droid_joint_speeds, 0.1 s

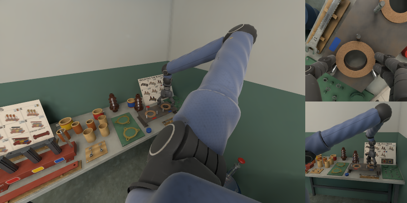R joints 36 122 -66 106 -59 17 88, 279 -898 74, 0 0 -100, 100 -6 0, 94, tips 0 -62 177, 15 54 178, -15 55 178. Torso joints 611. Base. Head -68 32. Camera 85 -93 639, 32 -78 -53, -93 -38 0

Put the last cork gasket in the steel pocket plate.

[0.01, -0.01, -0.04, 0.00, 0.03, -0.01, -0.01, 0.48, 0.000, 0.000, 0.000, 0.000, 0.000, 0.000, 0.000, 0.000, 0.000, 0.000, 0.000, 0.000, 0.00, 0.00, 0.00]
